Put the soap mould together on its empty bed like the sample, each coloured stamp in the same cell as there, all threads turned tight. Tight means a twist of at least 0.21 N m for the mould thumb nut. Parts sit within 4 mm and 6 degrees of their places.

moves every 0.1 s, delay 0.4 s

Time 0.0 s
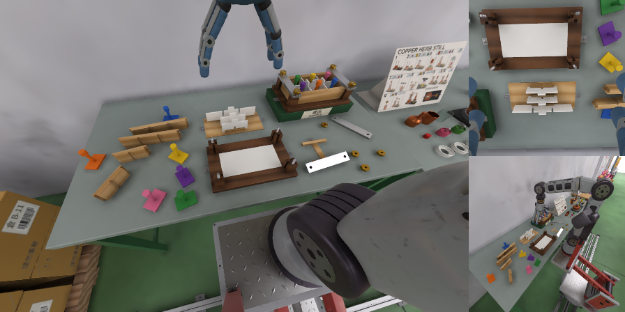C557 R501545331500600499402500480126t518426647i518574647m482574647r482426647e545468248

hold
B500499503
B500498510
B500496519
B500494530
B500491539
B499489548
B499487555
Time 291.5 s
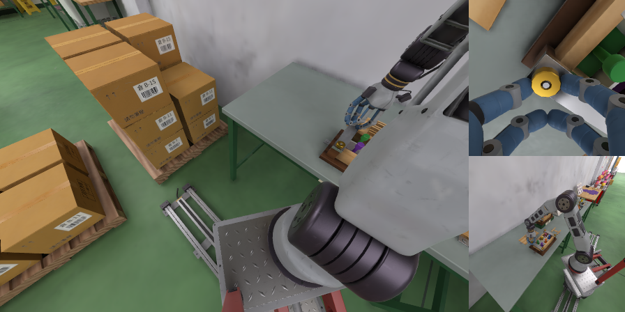C557 R613609360486599500493499400024t516480647i518520647m482507643r482493643e579483305

R500490500t502488499i500513500m500520503r500480503
R500482500t501489500i500511500m500518502r500482502
R499474499t500490500i500510500m500516501r500484501
R496466497t500490501i500511500m500515501r500485501
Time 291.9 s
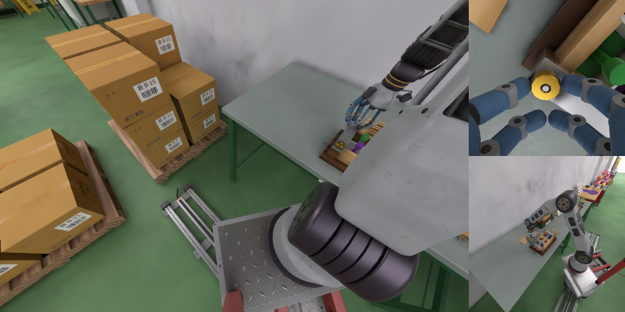C557 R614609360487599500493499400029t517477647i518523646m482510643r482490643e579483305

R493459495t500493500i500508500
R490455493i500504500
R488453491t500499500
R490458492i500499500
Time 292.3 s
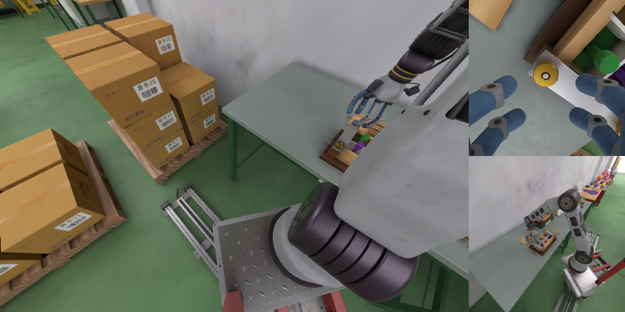C557 R614601360487599500493499400057t519464646i518536647m482532646r482468646e576480301

R493471494
R496485497
hold
R500499500
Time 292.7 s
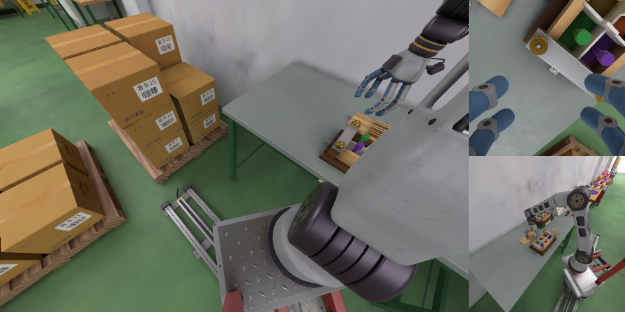C557 R609580357487599500493500400071t519457646i518544647m482542647r482458647e566472289

hold
hold
hold
hold
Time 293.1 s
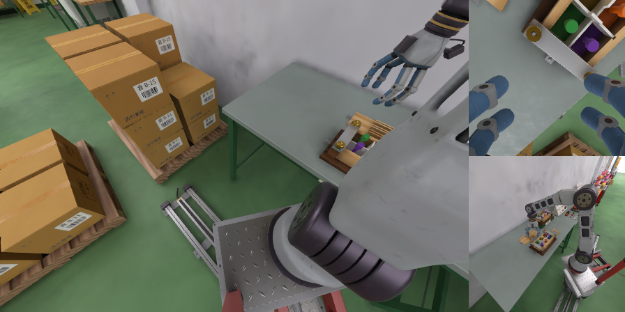C557 R608574356487599500493499400070t519457647i518543647m482542647r482458647e564471287

hold
hold
hold
hold
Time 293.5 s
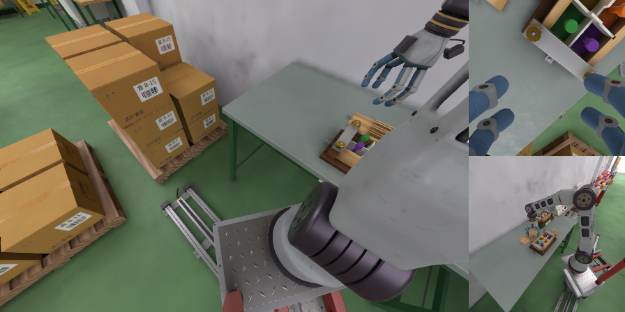C557 R608574356487599500493499400070t519457647i518543647m482542647r482458647e564471287

hold
hold
hold
hold
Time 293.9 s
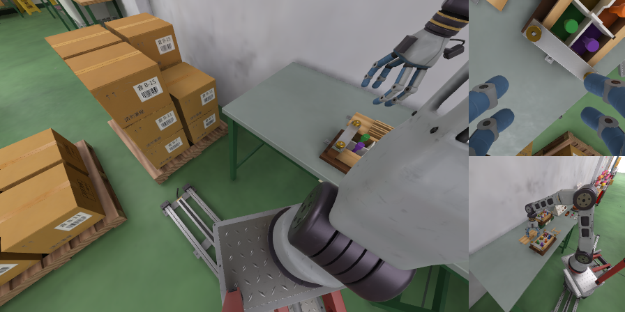C557 R608574356487599500493499400070t519457647i518543647m482542647r482458647e564471287

done
